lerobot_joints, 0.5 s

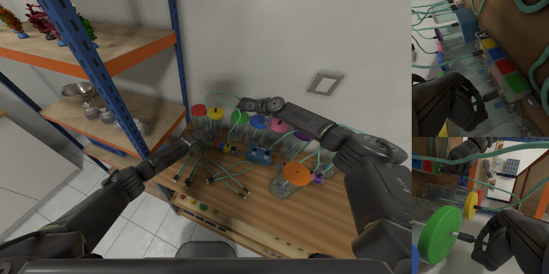R joints 72 40 -82 66 126 -21 -117, 728 -189 232, 83 2 -55, 2 100 7, 0, tips 15 31 91, 16 44 92, 6 38 53, -9 36 47, -18 35 43. L joints 45 12 -64 60 46 -11 -72, 669 -22 83, 87 -2 -49, 2 100 0, 0, tips 15 -36 89, 15 -50 90, 6 -38 53, -9 -36 47, -18 -35 42. Torso joints 854. Base. Head 0 49. Camera 134 -1 672, 66 0 -75, 0 -100 0
{"right_j1.pos": 71.8, "right_j2.pos": 40.4, "right_j3.pos": -82.3, "right_j4.pos": 66.0, "right_j5.pos": 125.9, "right_j6.pos": -21.1, "right_j7.pos": -116.9, "right_grip.pos": 0, "right_thumb_x.pos": 14.9, "right_thumb_y.pos": 31.3, "right_thumb_z.pos": 91.2, "right_index_x.pos": 15.7, "right_index_y.pos": 44.5, "right_index_z.pos": 92.3, "right_middle_x.pos": 5.8, "right_middle_y.pos": 37.9, "right_middle_z.pos": 53.0, "right_ring_x.pos": -8.9, "right_ring_y.pos": 35.7, "right_ring_z.pos": 46.9, "right_little_x.pos": -18.4, "right_little_y.pos": 35.4, "right_little_z.pos": 42.8, "left_j1.pos": 45.2, "left_j2.pos": 12.2, "left_j3.pos": -64.0, "left_j4.pos": 59.7, "left_j5.pos": 46.1, "left_j6.pos": -11.2, "left_j7.pos": -71.8, "left_grip.pos": 0, "left_thumb_x.pos": 14.8, "left_thumb_y.pos": -36.2, "left_thumb_z.pos": 89.4, "left_index_x.pos": 15.3, "left_index_y.pos": -49.9, "left_index_z.pos": 90.4, "left_middle_x.pos": 5.6, "left_middle_y.pos": -37.6, "left_middle_z.pos": 52.6, "left_ring_x.pos": -8.8, "left_ring_y.pos": -35.8, "left_ring_z.pos": 47.1, "left_little_x.pos": -18.4, "left_little_y.pos": -35.3, "left_little_z.pos": 42.3, "t1.pos": 854.2, "forward.pos": 0.0, "left.pos": 0.0, "turn_left.pos": 0.0, "pan.pos": -0.1, "tilt.pos": 48.6}

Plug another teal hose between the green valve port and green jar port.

{"right_j1.pos": 69.8, "right_j2.pos": 39.4, "right_j3.pos": -80.3, "right_j4.pos": 64.0, "right_j5.pos": 126.5, "right_j6.pos": -21.8, "right_j7.pos": -119.5, "right_grip.pos": 0, "right_thumb_x.pos": 19.0, "right_thumb_y.pos": 55.8, "right_thumb_z.pos": 72.4, "right_index_x.pos": 21.2, "right_index_y.pos": 23.2, "right_index_z.pos": 72.8, "right_middle_x.pos": 5.8, "right_middle_y.pos": 37.9, "right_middle_z.pos": 52.9, "right_ring_x.pos": -9.0, "right_ring_y.pos": 35.9, "right_ring_z.pos": 46.6, "right_little_x.pos": -18.1, "right_little_y.pos": 35.3, "right_little_z.pos": 42.8, "left_j1.pos": 46.3, "left_j2.pos": 11.7, "left_j3.pos": -67.4, "left_j4.pos": 56.6, "left_j5.pos": 49.1, "left_j6.pos": -8.1, "left_j7.pos": -72.5, "left_grip.pos": 0, "left_thumb_x.pos": 20.7, "left_thumb_y.pos": -61.1, "left_thumb_z.pos": 67.3, "left_index_x.pos": 21.3, "left_index_y.pos": -24.9, "left_index_z.pos": 69.9, "left_middle_x.pos": 5.6, "left_middle_y.pos": -37.7, "left_middle_z.pos": 52.6, "left_ring_x.pos": -9.0, "left_ring_y.pos": -35.9, "left_ring_z.pos": 47.0, "left_little_x.pos": -17.8, "left_little_y.pos": -34.5, "left_little_z.pos": 42.9, "t1.pos": 854.1, "forward.pos": -0.1, "left.pos": -0.2, "turn_left.pos": 0.0, "pan.pos": 0.1, "tilt.pos": 48.6}
